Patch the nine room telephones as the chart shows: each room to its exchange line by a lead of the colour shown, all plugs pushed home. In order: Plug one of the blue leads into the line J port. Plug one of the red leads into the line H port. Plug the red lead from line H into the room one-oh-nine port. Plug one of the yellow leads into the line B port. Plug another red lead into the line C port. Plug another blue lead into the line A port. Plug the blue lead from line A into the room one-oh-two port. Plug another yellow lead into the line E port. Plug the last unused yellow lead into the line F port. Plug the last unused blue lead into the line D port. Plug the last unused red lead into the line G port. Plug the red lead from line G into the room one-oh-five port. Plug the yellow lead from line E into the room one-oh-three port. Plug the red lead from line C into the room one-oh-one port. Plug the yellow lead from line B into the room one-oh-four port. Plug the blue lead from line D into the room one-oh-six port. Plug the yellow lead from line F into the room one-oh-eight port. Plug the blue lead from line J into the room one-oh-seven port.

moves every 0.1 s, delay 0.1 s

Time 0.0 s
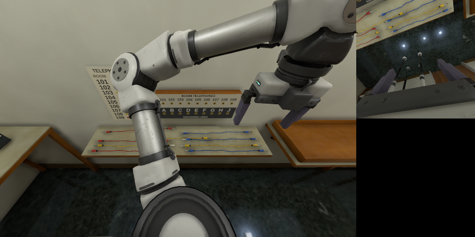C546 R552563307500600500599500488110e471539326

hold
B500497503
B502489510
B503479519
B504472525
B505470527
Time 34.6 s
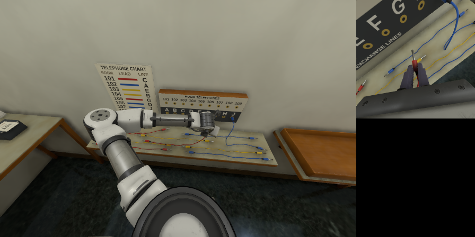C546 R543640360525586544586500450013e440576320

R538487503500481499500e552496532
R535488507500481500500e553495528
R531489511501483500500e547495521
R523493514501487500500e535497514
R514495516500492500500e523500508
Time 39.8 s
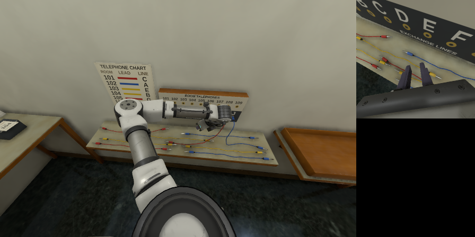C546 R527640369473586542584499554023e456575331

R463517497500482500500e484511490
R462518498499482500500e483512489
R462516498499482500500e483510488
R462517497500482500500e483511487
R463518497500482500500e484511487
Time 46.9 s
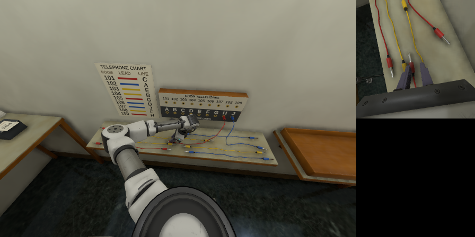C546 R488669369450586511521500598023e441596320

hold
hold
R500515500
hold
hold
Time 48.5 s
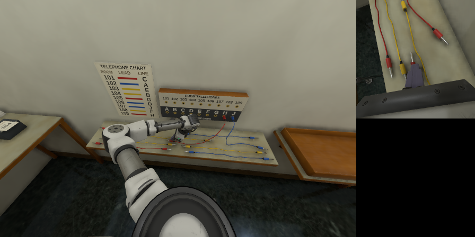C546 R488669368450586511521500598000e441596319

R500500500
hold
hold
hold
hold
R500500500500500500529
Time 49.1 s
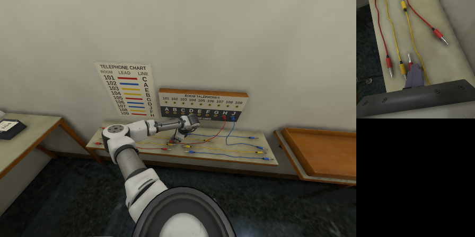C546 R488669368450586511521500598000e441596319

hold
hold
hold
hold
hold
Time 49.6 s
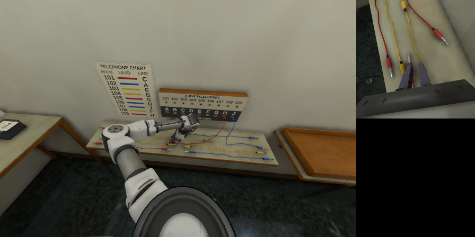C546 R488669368450586511521500598024e441596319

hold
hold
R500501500500500499500
R500502499
R501498498500500499500
R502491499
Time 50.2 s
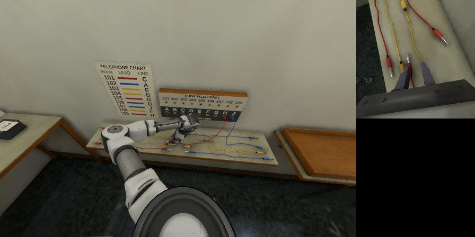C546 R488669368450586511521500598029e440596319

R504483499
R507479499e501485504
R507483499e502482505
hold
hold
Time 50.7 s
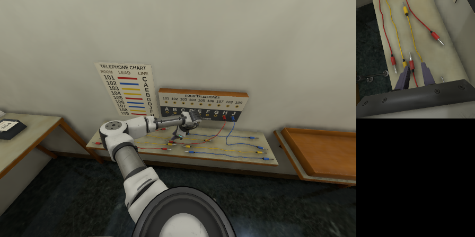C546 R490661367451586511521499598029e441590320

R500500500
hold
R497506498
R491518494499500499500
R490525493
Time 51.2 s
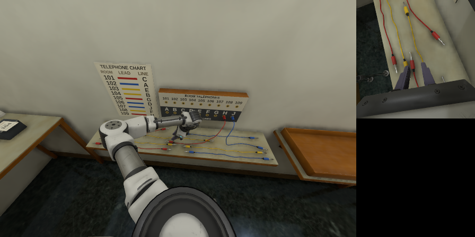C546 R489663367451586511521500598029e441591320

R494523496e497508496
R498518499
R499512500
R499514499500501500471
hold
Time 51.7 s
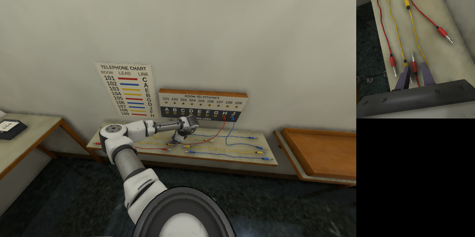C546 R487670366451586510521500598028e439595319

R499514499500500499500
hold
hold
hold
hold
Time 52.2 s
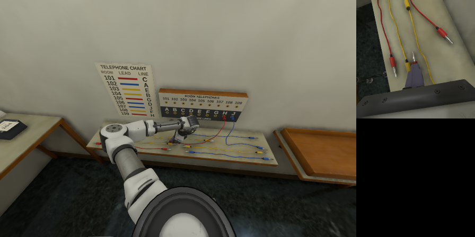C546 R487669366450586511521500598000e440594319

hold
R500502501500500500500
hold
hold
hold
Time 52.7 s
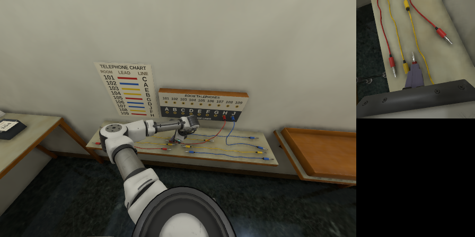C546 R487669366450586511521499598000e440594319

hold
hold
R500501500
hold
hold
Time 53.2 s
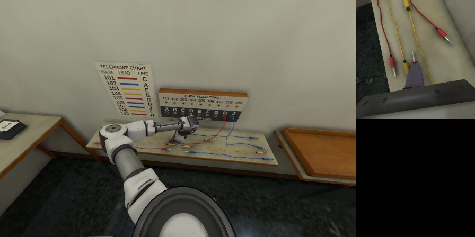C546 R487669366450586511521499598000e440594319

hold
R500500500
hold
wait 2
R500500500500500500529
hold
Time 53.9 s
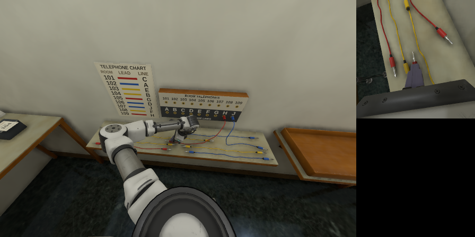C546 R487669366450586511521500598000e439594318

hold
hold
hold
hold
hold
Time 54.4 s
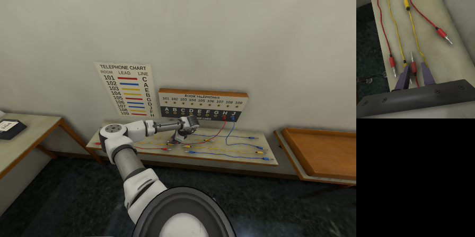C546 R487669366450586511521500598029e439594318

R500501500499500499500
R500501498
R501497498499500499500
R502489499
R504482499
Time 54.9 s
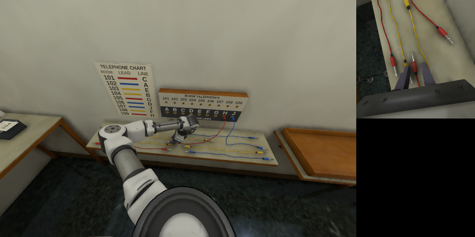C546 R487668365451587510521501598029e439594318

R506479498
R506484499
hold
R501499500
hold
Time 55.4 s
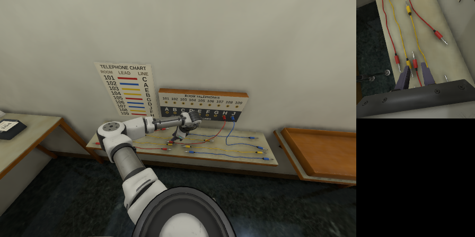C546 R490661365451587510521501598029e439591319

R500500500500500500487
R493503501e496497497
R484508502e491498492
R477512503501500500500e489500489
R476513503e487501487
R480515502e491504490
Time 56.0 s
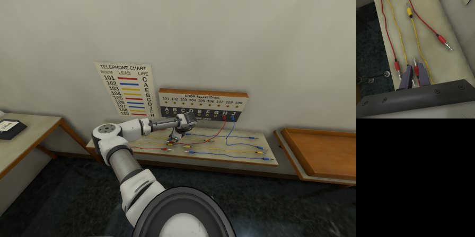C546 R483665366451587511521500598016e436591316

R487517501e495505494
R494516501
R498512500
R501507500
R501503500
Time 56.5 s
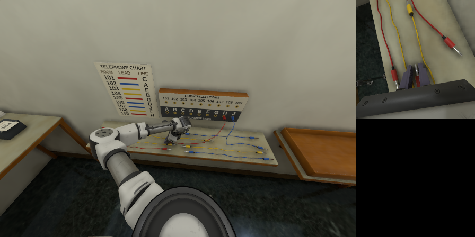C546 R478672366451587511521500598016e434594313

hold
R500500500500500500484
hold
hold
hold
hold
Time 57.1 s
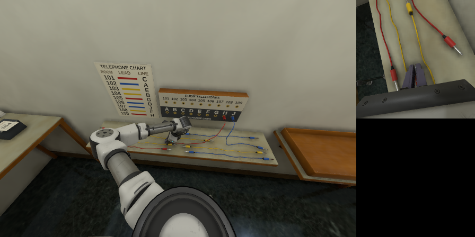C546 R478672366451587511521500598005e434594313

hold
R500500501500497501500
R500500502500494501500
R500500503500493500500
R500500503500493500518
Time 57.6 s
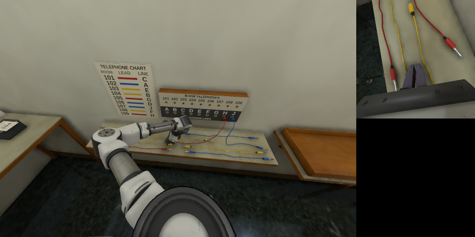C546 R478672367450586508516500599005e435595314

R500500502
hold
hold
hold
hold
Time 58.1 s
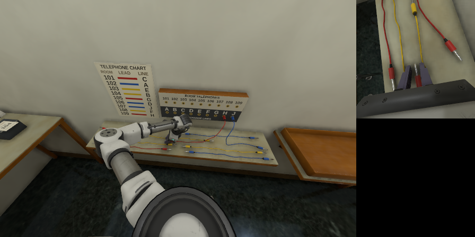C546 R478672367450586506511500599023e436596315

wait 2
R513493499500499500500
R525488497500499499500
R525494497500499499497e512501511
R516504498500499500497e510501509
R507509500e507505505
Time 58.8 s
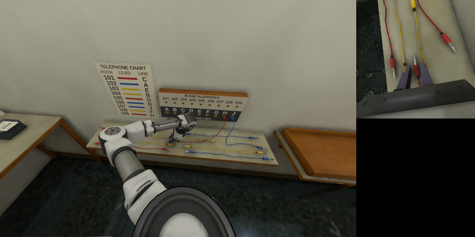C546 R486669366451587505510500599023e439596318

R503509500e503506501
R500505500
hold
hold
R500500500500500500480
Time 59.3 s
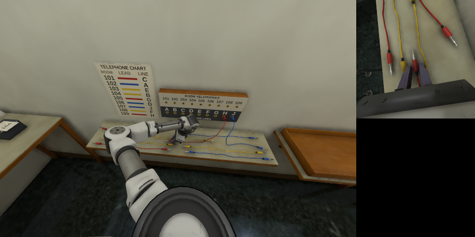C546 R488673366450587505510500600020e441598319

hold
hold
hold
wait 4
R500490500
R502479500500501500500
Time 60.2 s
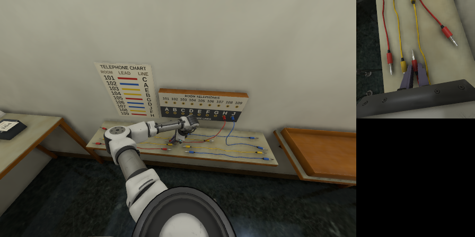C546 R488672366450587505510500600013e441598319

R513472498500508500500e500483504
R525470497500515500500e507470511
R533471496500518500500e514466515
R536473495500519500500e515471514
R537476495500519500500
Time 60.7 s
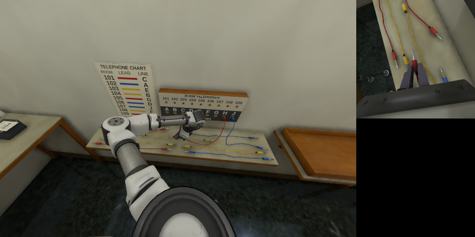C546 R496659365452587514527500596013e444587323

R538476495500519500500e517484512
R539475496500518500500e523470514
R539477495500518500500e524470513
R539478495500519500500e521478510
R539478496500519500500e520485509
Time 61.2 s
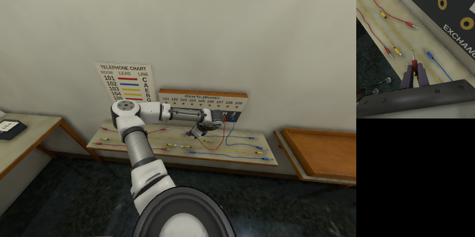C546 R519645362460586531561500579013e456572331

R539477496500519500500e519486508
R539477496500519500500
R538478496500519500500
R539478497501519500500
R539478497501519500500e522488506
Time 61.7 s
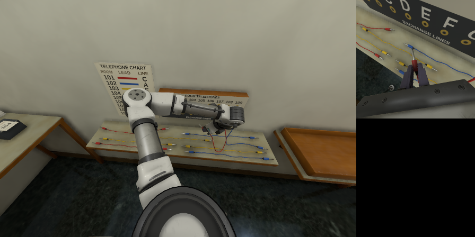C546 R537634360472586542583500555013e465566334

R539478497500519500500e521487505
R539478498500519500500e520489504
R539478500500519500500e520490503
R540478501500519500500e519491503
R539477503501518500500e518494503
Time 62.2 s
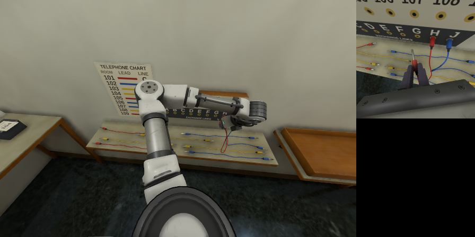C546 R560621359490586550598500520013e478560337

R537479507501518500500e516502504
R533482512500517500500
R524488516500513500500
R515493517501508500500
R507496511
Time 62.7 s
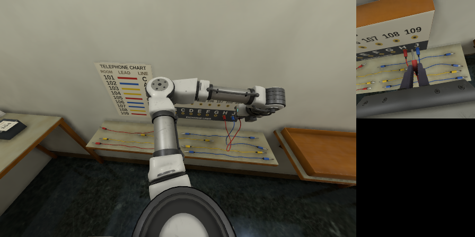C546 R576612363503586551600501493013e484560338

R502499504500501499500
hold
hold
hold
R500499505
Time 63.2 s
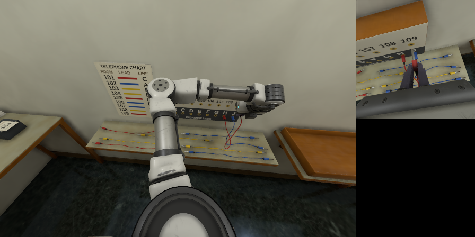C546 R578611366506586551599500489013e485560339

R501499509500501500500
R501500510
R501500509
R501500509
R501500509
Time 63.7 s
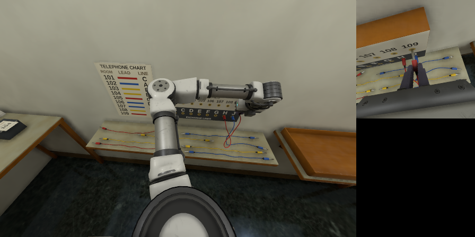C546 R579611371506586551599500488013e485561339

R500500506
hold
hold
R500500502
R500500504
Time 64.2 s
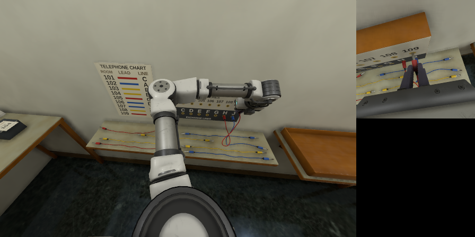C546 R579611372506586551599500488013e485562339

R500500507e502498500
R500500508e502498500
R501500509e501498500
R500500508
R501500510
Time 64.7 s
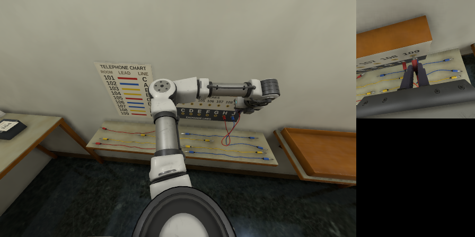C546 R579611374506586550599500488013e486562339

R501500511
R501500512
R501500511
R500500510
R500500508
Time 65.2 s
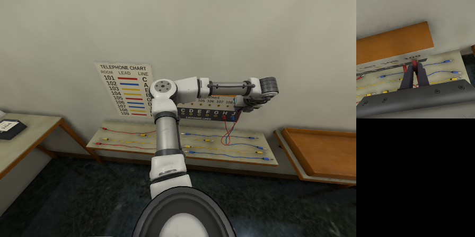C546 R580611377506587550599500488013e486562339

hold
hold
R500500503501500500500
R500500500501500500514
hold
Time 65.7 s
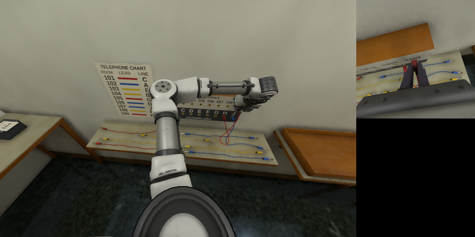C546 R580611377506587549599500488013e486562339

R500500500500500500500
hold
hold
hold
hold
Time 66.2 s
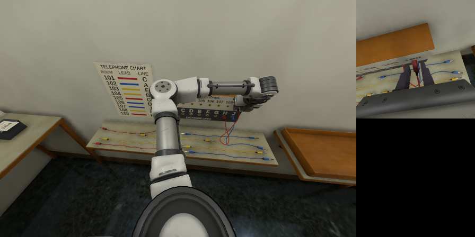C546 R580611377506587549599500488027e486562339

hold
R499486492
R496474485500501500503e494484495
R483480483500507500500
R468496486500514500500
R459509490500517500500
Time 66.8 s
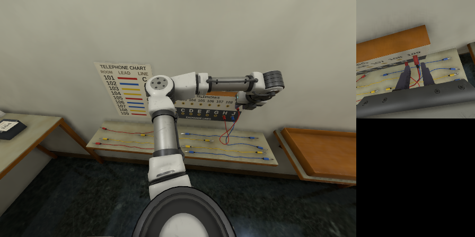C546 R577604372508586550599500484030e482558338

R457515492500518500500e441517482
R457519494500518500500e441518477
R457521495500518500500
R457522495500518500500
R458522495500518500500
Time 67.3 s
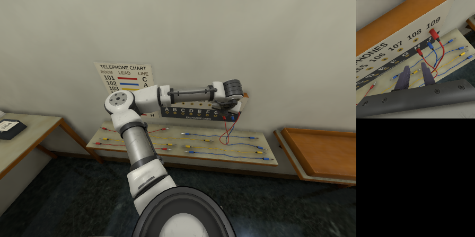C546 R552613367525586544587500450030e446571324

R458522495500518501500e456523464
R458523495500518501500e461520462
R458523496500518501500
R458523496500519500500
R458523496499519500500
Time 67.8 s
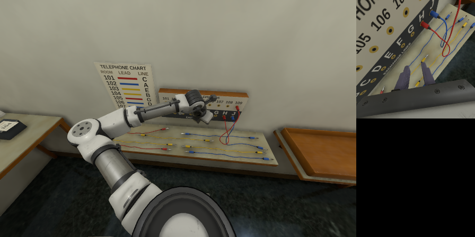C546 R532623365537586535568501426030e428581308

R458524496499518501500
R458524496500518501500e484520467
R459524496500518500500e487517470
R459525496500518500500
R459526496500519501500
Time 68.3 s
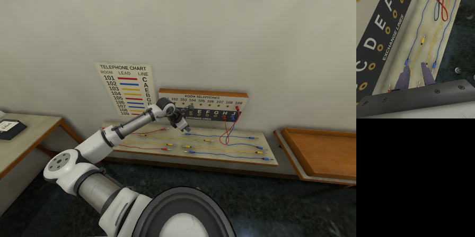C546 R510636363547586520539500408030e418593289

R460526496500519501500
R461526496500518501500e497513485
R462528496500518500500e499511490
R463529496500518500500e501510495
R470530496500515501500e502511497
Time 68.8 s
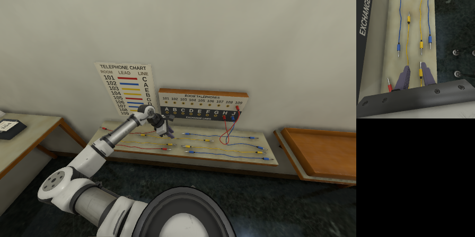C546 R489650361551586503506500400030e416601280

R478528497500512501500e502510498
R488518499e502506501
hold
hold
hold
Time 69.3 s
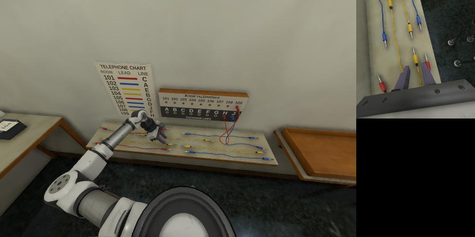C546 R479661360550586494489500401030e417606279

hold
R510510499501499500500
R519521498501498501500
R517524498
R509521499500499500500
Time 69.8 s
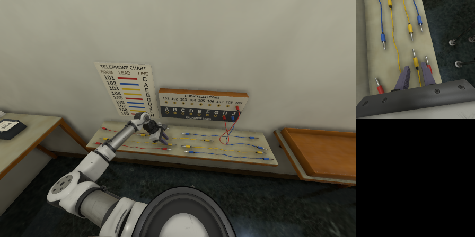C546 R483665360550587496490501400030e417608280

R503516500
R500511499e501502500
R499505500
hold
hold
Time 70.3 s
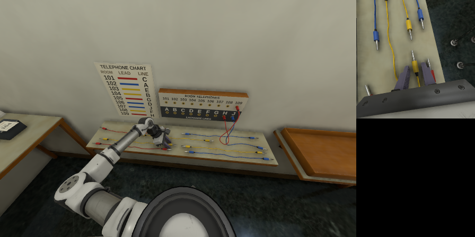C546 R485673359550587496491501400030e419612280

R500501500500500500470
hold
hold
hold
hold
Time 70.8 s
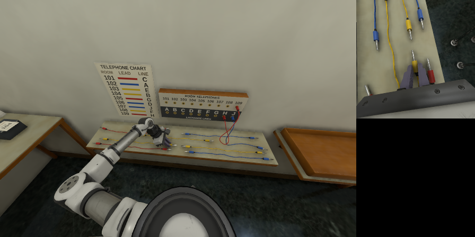C546 R485672359550587496491500400013e419612280

hold
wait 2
R500490501
R500480501500498500500
R501478501500492500500
R502481502500486500500
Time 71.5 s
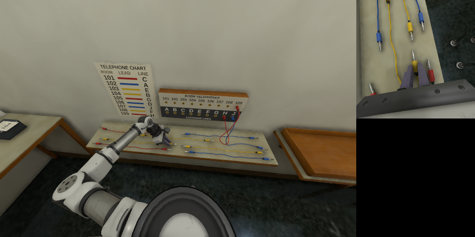C546 R485667359550587497494500400013e418609279

R502483504500483499500
R501484505500482499500e495494490
R502484506500482499500e495491492
R502484505500482500500
R503484505501482500500
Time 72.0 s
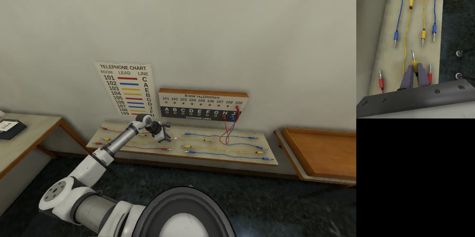C546 R486659362549586511522500402013e415606275

R503485505501482499500
R503485505500482499500
R502484504500482499500
R503484504500482500500e497489499
R503484504500483500500e497488501
